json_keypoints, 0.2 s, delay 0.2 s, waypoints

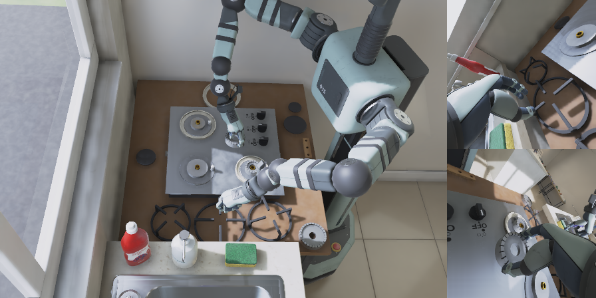R 374 -133 117, 0 2 -100, -18 98 2, 66, tips 13 3 105, 20 82 107, 5 80 105, -8 36 47. L 508 150 161, 0 0 -100, -96 26 1, 26, tips 12 -20 105, 20 -58 105, 5 -59 105, -8 -34 55. Base. Camera 853 742 1429, -26 -52 -81, -93 37 6
{"right": {"points": [373.6, -135.4, 237.3, 381.4, -175.5, 116.6, 366.1, -91.3, 118.0], "thumb": [12.8, 2.7, 104.6], "index": [20.1, 82.0, 106.5], "middle": [5.4, 79.8, 105.0], "ring": [-8.1, 35.5, 46.8]}, "left": {"points": [508.4, 149.7, 280.6, 485.5, 156.3, 160.7, 530.1, 144.2, 160.4], "thumb": [12.3, -19.7, 104.8], "index": [19.9, -58.4, 105.3], "middle": [5.3, -58.6, 104.9], "ring": [-8.1, -33.9, 55.1]}, "base": [0.0, 0.0, 0.000]}

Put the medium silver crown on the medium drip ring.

{"right": {"points": [442.1, -236.8, 237.3, 447.3, -270.1, 116.8, 434.7, -200.4, 117.8], "thumb": [13.9, 24.6, 103.6], "index": [19.3, 75.0, 108.0], "middle": [4.8, 66.6, 103.6], "ring": [-8.1, 34.6, 47.5]}, "left": {"points": [508.3, 150.0, 281.2, 485.5, 156.5, 161.4, 529.9, 144.4, 161.1], "thumb": [12.1, -19.7, 104.8], "index": [19.6, -59.3, 105.3], "middle": [5.2, -58.6, 104.9], "ring": [-8.1, -33.9, 54.5]}, "base": [0.4, -0.2, 0.000]}
